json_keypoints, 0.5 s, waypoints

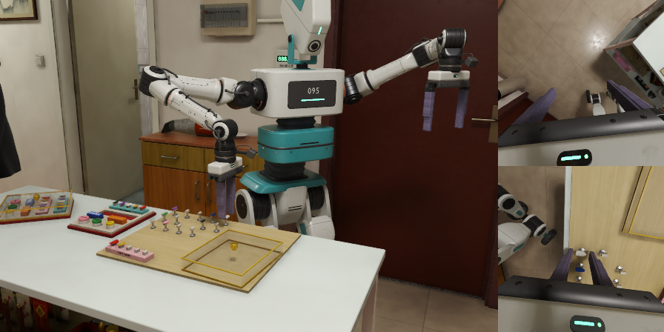R 282 -399 50, 0 0 -100, 57 -82 0, 40. L 521 235 313, 0 0 -100, 0 -100 0, 128. Base. Camera 1497 -923 538, -87 43 -25, 44 90 0
{"right": {"points": [282.6, -399.2, 169.6, 265.3, -374.4, 49.6, 299.5, -423.7, 49.5]}, "left": {"points": [520.7, 234.7, 432.7, 520.8, 160.7, 312.7, 520.9, 308.7, 312.7]}, "base": [0.0, 0.0, 0.000]}

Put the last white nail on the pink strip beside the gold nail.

{"right": {"points": [282.6, -399.0, 163.8, 270.8, -382.1, 43.8, 294.3, -415.8, 43.8]}, "left": {"points": [520.9, 234.3, 432.6, 521.0, 160.4, 312.5, 521.1, 308.4, 312.6]}}
